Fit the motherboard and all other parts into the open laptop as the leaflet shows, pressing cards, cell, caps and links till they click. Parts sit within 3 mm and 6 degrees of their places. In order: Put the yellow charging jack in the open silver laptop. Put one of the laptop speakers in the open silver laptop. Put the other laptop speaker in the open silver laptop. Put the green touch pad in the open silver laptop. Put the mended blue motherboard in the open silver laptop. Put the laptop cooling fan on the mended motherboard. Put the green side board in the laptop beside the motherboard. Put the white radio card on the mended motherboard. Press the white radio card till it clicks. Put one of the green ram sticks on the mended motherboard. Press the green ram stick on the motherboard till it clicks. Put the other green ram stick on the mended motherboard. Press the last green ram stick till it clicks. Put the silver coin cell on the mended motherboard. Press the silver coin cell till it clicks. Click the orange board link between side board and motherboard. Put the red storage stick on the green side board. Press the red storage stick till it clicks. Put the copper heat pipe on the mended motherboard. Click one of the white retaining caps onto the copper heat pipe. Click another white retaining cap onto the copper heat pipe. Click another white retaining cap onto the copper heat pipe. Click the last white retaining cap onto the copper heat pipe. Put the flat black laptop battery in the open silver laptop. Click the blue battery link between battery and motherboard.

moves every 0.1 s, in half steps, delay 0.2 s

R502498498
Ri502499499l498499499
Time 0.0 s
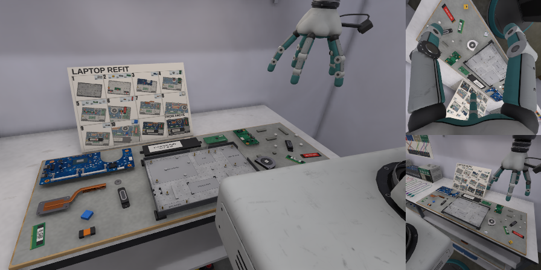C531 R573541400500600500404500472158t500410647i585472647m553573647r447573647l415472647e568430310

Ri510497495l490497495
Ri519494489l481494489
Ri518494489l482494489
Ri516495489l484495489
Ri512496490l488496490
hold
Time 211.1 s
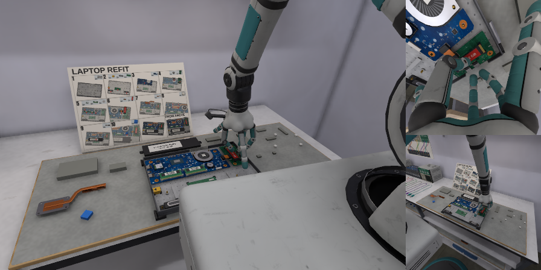C531 R539611413513599505593486535026t500477648i611464631m512516646r488516647l387463629e542466353

hold
Ri502499498
Rt500501500
hold
Ri500500499
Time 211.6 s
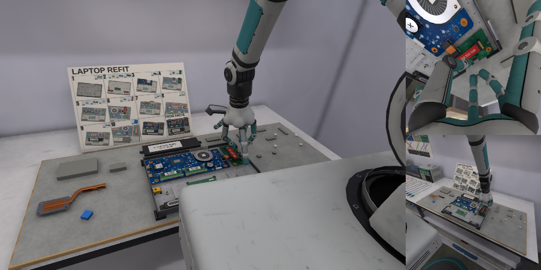C531 R539608412513599505593486535024t500480647i612464630m512516646r488516647l387463629e542463351

hold
hold
R485490491500492502500t500496500i503499497m502503500r498503500
R465480480500484502500t500493500i504499496m504505500r496506500
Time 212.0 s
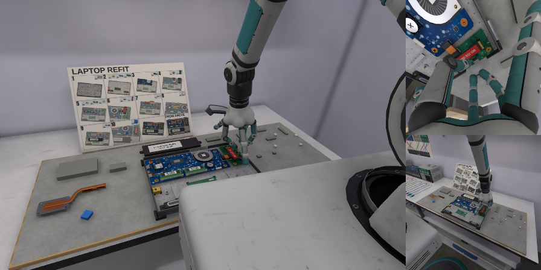C531 R539608412513599505593486535024t500480647i610464632m512516646r488516647l387463629e542463351

R439478467500472502500t500490500i504499496m506508500r494508500
R418480458500462502500t500489500i504499496m507509500r493509500
R407486452497458504500
R403488449497456504500i504498496
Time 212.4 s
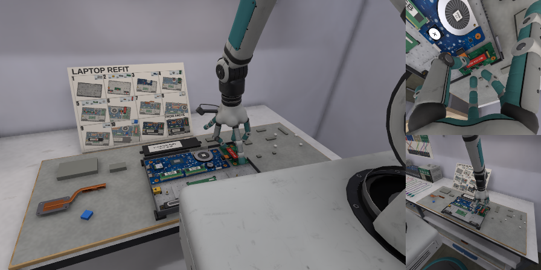C531 R529605408511599507586487549038t500472647i610465632m516522646r484522646l387463629e539460348

R401490449497456504500
R399492448495456503500
R401494449495456503500i501500499
R401496449495458503500
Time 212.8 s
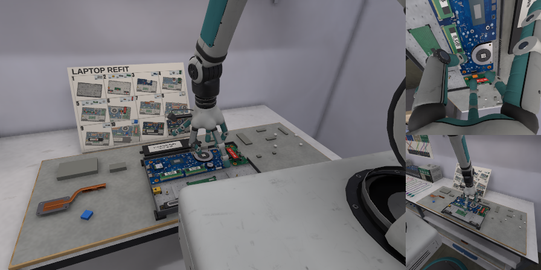C531 R507603397507599508566489574051t500466647i612463630m520527646r480527646l387463629e529456341

R401496449495458503500
R401498449495458503500i502499498
R401498449495458503500
R401500449495460503500i502499498
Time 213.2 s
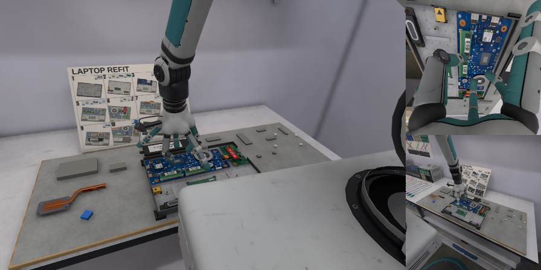C531 R485602386504600507540492591051t500466647i611464631m520527646r480527646l387463629e519456335

R401500449495460503500
R401500449496460501500
R401500449498462502500
R399502450498462502500
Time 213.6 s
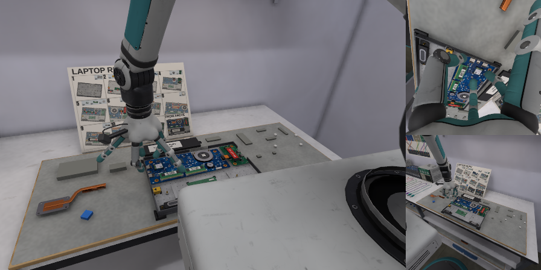C531 R464603376501600504510496599051t500466647i613463629m520527646r480527646l387463629e509459330

R401504451496464501500
R401506449496466501500
R401508449496468501500
R403510449498470500500
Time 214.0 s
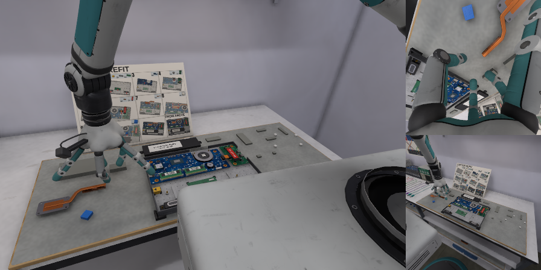C531 R442604365500600502483498599051t500466647i613463629m520527646r480527646l387463629e498464324

R412514455498478500500
R423516461498486502500
R444516472
R465514480500498502500
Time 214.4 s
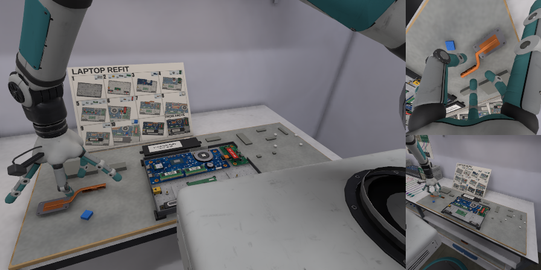C531 R421607355501600500465500593051t500466647i613463629m520527646r480527646l387463629e488473319

R484510489
R495508495
hold
R502500498
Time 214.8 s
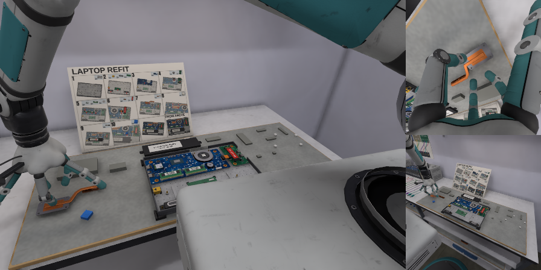C531 R414610351500600500463500593051t500466647i613463629m520527646r480527646l387463629e483480317

hold
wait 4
R502510500
R502522500
R502526500
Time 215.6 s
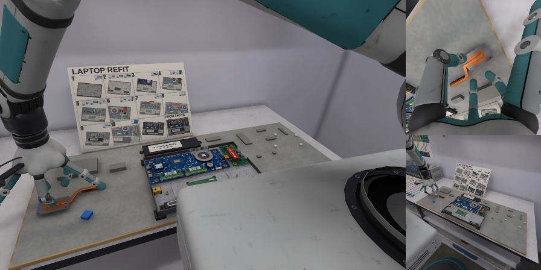C531 R414611351500600500463500593051t500466647i613463629m520527646r480527646l387463629e483480317

R502522500
R502520498
R502516498
R502510498
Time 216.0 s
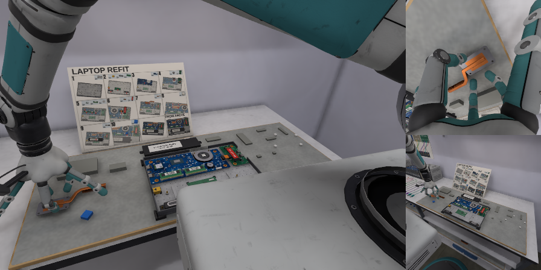C531 R414617352500600500463500593051t500466647i613463629m520527646r480527646l387463629e482484318

R502506498
hold
hold
hold
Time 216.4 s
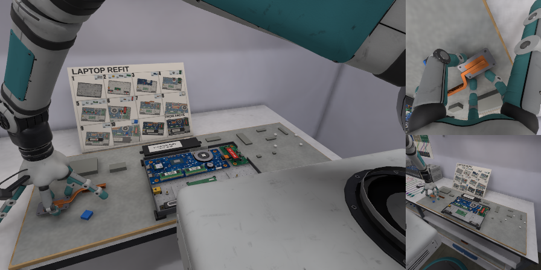C531 R414619352500600500463500593051t500466647i613463629m520527646r480527646l387463629e481486318

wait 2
Rt500504500m498498500r502497500
Rt500507500m496495500r504495500
Rt500510500m494492500r506492500
Rt500501500m494491500r506492500
Rt500503498i499500501m500499499r500498499l500500501
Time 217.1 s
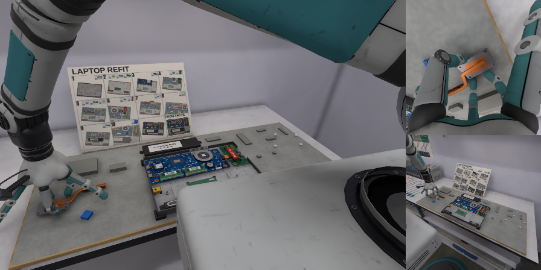C531 R414619352500600500463500593047t500469647i613463629m519526646r482525647l387463629e481486318

Rt500505497i497501503m500499498r501498498l502500502
Rt500510497i495502505m498496497r503495497l504501504
Rt500509498i494502506m497495498l506502505
Rt500507498i493502506m496494498r504494498l506502505
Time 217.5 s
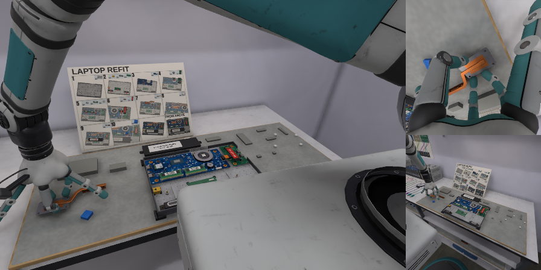C531 R414619352500600500463500593038t500472646i612463630m516522646r485522646l387463629e481486318

Rt500508497i494502505r504494498l506502505
Ri495502504r504493497l506502505
R502498498i496501503l506502504
R502492498i497501502l506502504
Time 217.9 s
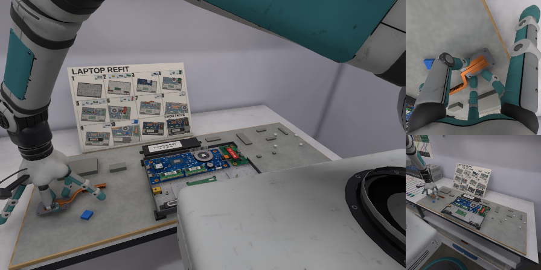C531 R414618352500600500463500593035t500476646i605466636m515522646r486521646l394465635e481486318

R502486498i498501502m496494497l506502504
R502480498l506502504
R504476499i498501501l507502504
R502474500
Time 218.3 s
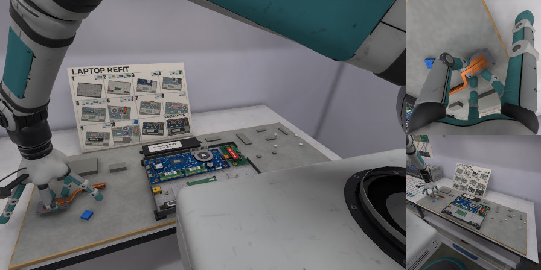C531 R414617352500600500463500593034t500476646i601467639m515521646r486521646l401468640e482485318

R502476500i501500499l505502502
R502482498l504502502
R502488498
R502492498
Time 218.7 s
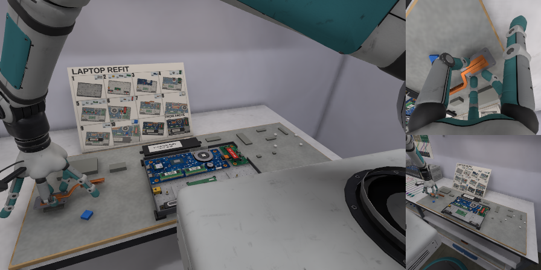C531 R414613352500600500463500593034t500476646i595469643m515521646r486521646l408470643e483482317

hold
hold
hold
hold
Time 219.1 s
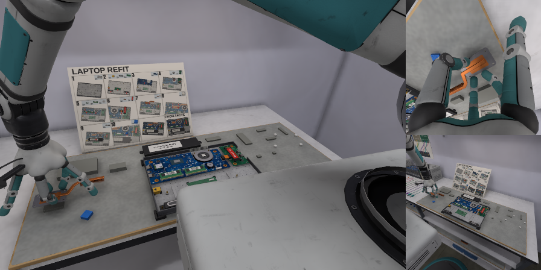C531 R414612352500600500463500593034t500476646i595470643m515521646r486521646l410471645e483481317

hold
R517486507
R533476518
R559472536500502500500
R579476548
R592482556
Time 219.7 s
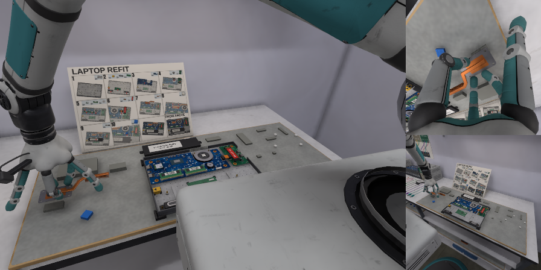C531 R418609354500600500463500593034t500476646i595470643m515521646r486521646l410471645e485478318

R598486557
R599490559
R597492559502500498500
R597496559
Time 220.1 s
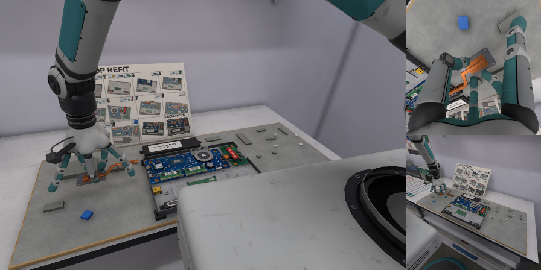C531 R438606367500600500464500593034t500476646i595470643m515521646r486521646l410471645e494470324

R598498557
R598500557
R597500559500502498500
R597502559
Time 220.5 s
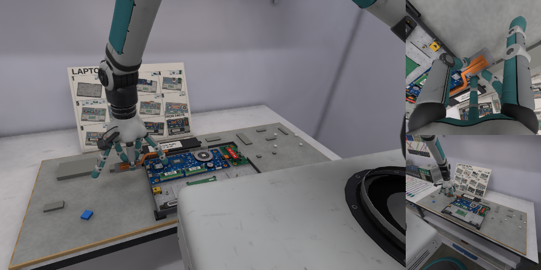C531 R458605379500600500463500593034t500476646i595470643m515521646r486521646l410471645e504465331

R596506557
R589510552
R575512545
R555514532
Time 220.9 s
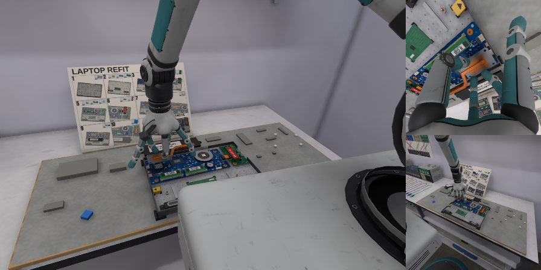C531 R478607392500600500464500593034t500476646i595470643m515521646r486521646l410471645e514464339

R535514520
R519512509
R510506504
R506502501
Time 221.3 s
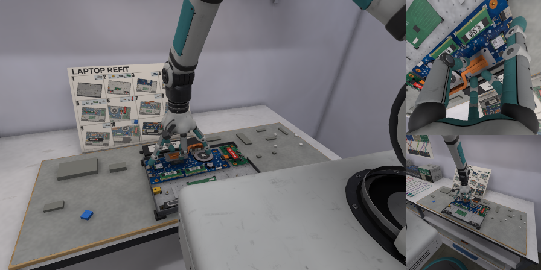C531 R489610399501600500464500593034t500476646i595470643m515521646r486521646l410471645e519466344

hold
hold
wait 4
R500504502500500502500
R497510504
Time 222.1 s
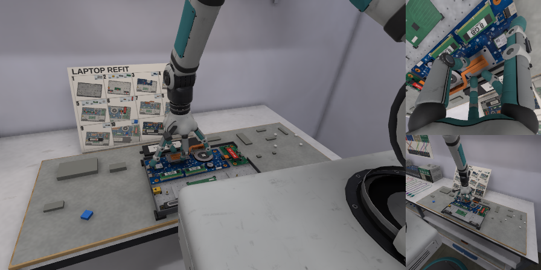C531 R489611399501600500464500593034t500476646i595470643m515521646r486521646l410471645e520467345

R500514502
R500514500
R502512500
R502510498
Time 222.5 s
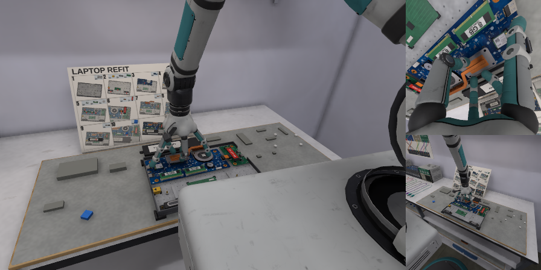C531 R489613400500600500464500593034t500476646i595470643m515521646r486521646l410471645e519469346

R502508498
R502504498
R502502498
hold
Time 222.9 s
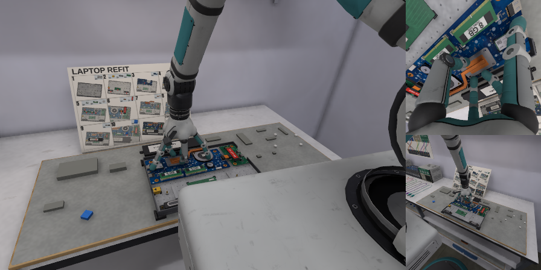C531 R489616400500600500464500593034t500476646i595470643m515521646r486521646l410471645e518471347

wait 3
R502500498t500506497i506498496m497495498r502495498l498499499
R502498498t500500499m500500499r499499499l489496494
R502496498t500493500i512496491m504505500r495505500l482494488
R502492498t500490501i516495487m505506501r494507501l483494488
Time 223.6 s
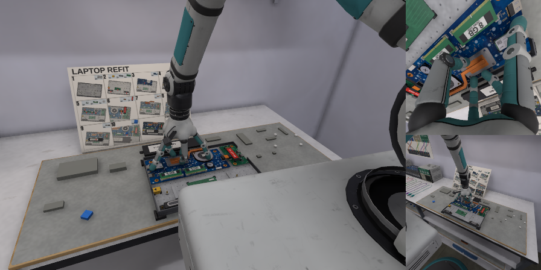C531 R489616400500600500464500593034t500476646i596469642m515521646r486521646l410471645e518471347

R502486498t500490501m505506501r493507501l488496491
R502480498t500495501r497504501l493498494
R502476498t500499500i504498496l495498496
R502476498i503498497
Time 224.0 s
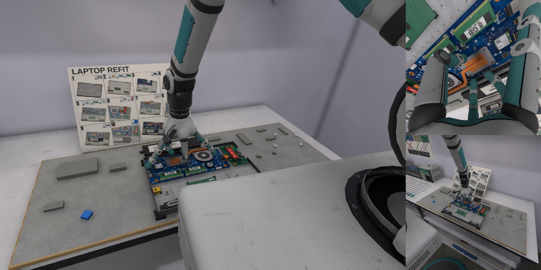C531 R489614400500600500464500593051t500466647i609465633m519526646r480527647l391465632e519470347

R502482498
R502488498i503499497
Ri501500499
hold
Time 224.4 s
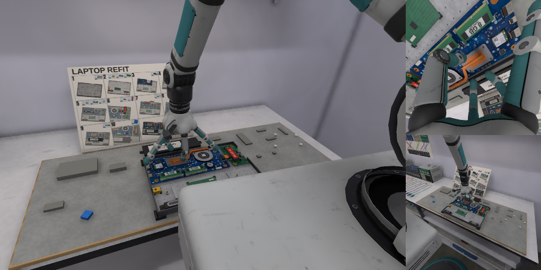C531 R489610400500600500464500593052t500466647i612463630m520528646r480528647l387463629e520467345

Ri501500499
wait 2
R502484500
R502474500
R502478498
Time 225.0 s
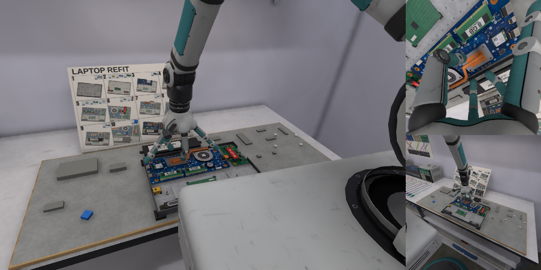C531 R489610400500600500464500593052t500466647i611464631m520528646r480528647l387463629e520467345

hold
hold
hold
Rt500497501m502502501r498502501
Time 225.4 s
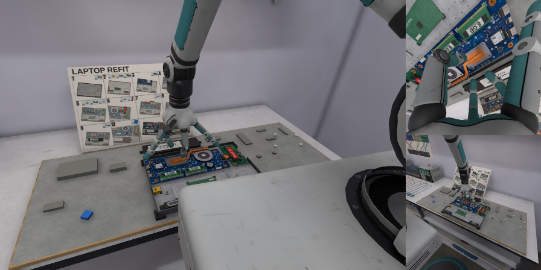C531 R489606400500600500464500593052t500466647i611464631m520528646r480528647l387463629e520464344

Rt500484504m509513504r491513504
Rt500466505m520527505r480528504
Rt500456501m528539501r474535501
Rt500461497m523532497r475534496
Rt500475495m516522495
